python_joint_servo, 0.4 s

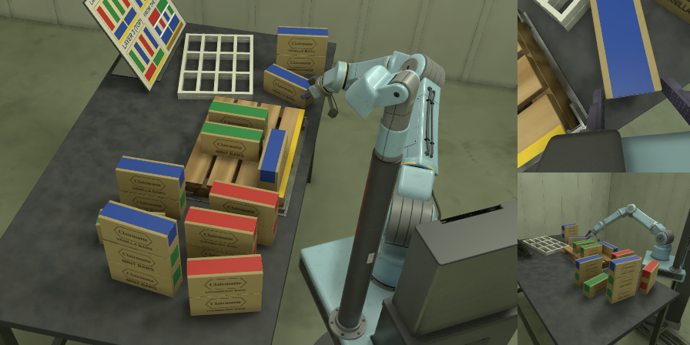R joints 33 65 42 80 -11 15 -54, 770 -29 784, 57 40 -72, 57 -82 0, 72. Torso joints 438. Base. Camera -735 663 2072, 66 -24 -71, -31 -95 3
arm.servo_j([0.570, 1.137, 0.731, 1.401, -0.194, 0.267, -0.934])
arm.gripper.move(0.072)
torso.move(0.438)
base.move(0.000, 0.000, 0.000)

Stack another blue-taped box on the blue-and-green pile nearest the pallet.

arm.servo_j([0.502, 1.183, 0.709, 1.278, -0.205, 0.320, -0.936])
